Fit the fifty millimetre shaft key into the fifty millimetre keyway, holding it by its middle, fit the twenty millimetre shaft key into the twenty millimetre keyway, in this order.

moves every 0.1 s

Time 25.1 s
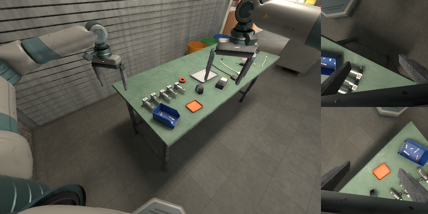C545 R571582372500600500403500526128e620527303 L437602388500600500403500526128e374545332

R501499498 L501499499
R501502498 L501501499
R501508499e498510502 L501507499e503509502
R501517499e498519502 L501516498e502518502
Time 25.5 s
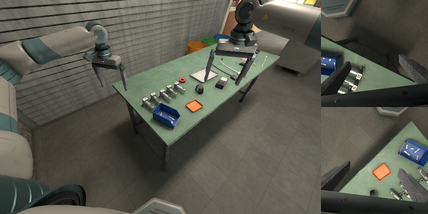C545 R571583372500600500403500526128e620527303 L437603388500600500403500526128e374545332

R500525499e498527502 L501525498e502525502
R500529499e499529502 L500529499e502528502
R500526499e499527502 L500525499e502525502
R501521498e499523501 L500520499e502522502
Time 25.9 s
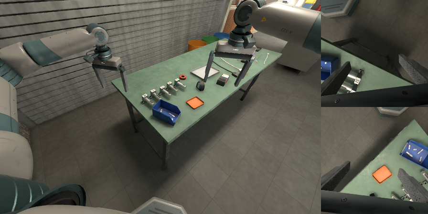C545 R571584372500600500403500526128e620527303 L437604388500600500403500526128e374546332

R501520498e498522501 L501519498e502521502
R501522498e498524501 L501522498e503524502
R501524498e498527502 L501524498e503526502
R501521499e498525502 L501521499e503525502
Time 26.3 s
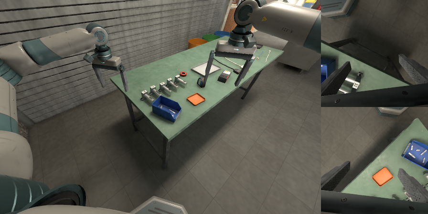C545 R571584372500600500403500526128e620527303 L437604388500600500403500526128e374545332

R501514499e497520502 L501513499e503519502
hold
R500500498
hold
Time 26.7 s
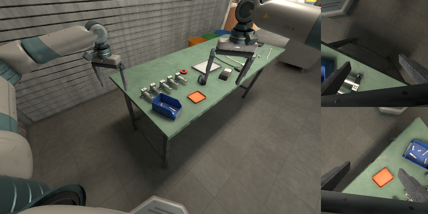C545 R571582372500600500403500526128e620527303 L437602388500600500403500526128e374545332

hold
hold
R509496494 L508501499500505500481
R517492489 L517503498500512500461
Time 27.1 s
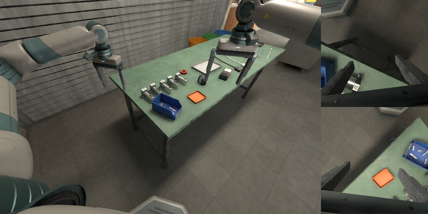C545 R573582371500600500403500526128e620527303 L438603388500600500404500529095e374546332

R528486482 L531506496500522500500
R533484479 L542508495501530500481
R530485481 L551510495500536500500
R522489486 L554510495500538500481
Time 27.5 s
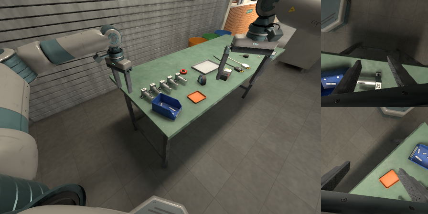C545 R583577365500600500403500526128e628526296 L453606387500600500421500562056e381547338

R511494492 L555511495500539500500e540503525
R505497496 L555512495500540500481e540503523
L555511494500540500500e542503522
L555511494500540500481
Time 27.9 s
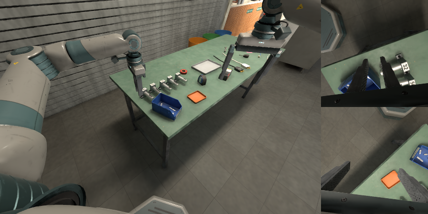C545 R585575364500600500403500526128e630525294 L473610385499600499460500592018e395548346

L555511494501540499500
L555511495501540499500
L555511495500540499500
L555512495500540500500
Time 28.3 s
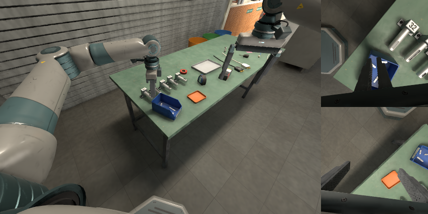C545 R585575364500600500403500526128e630525294 L492614384499600499509501600013e411550352

L555512495500540500500e549507512
L554511495501539499500e549506510
L549510495501535499500e546504508
L542509495501530499500
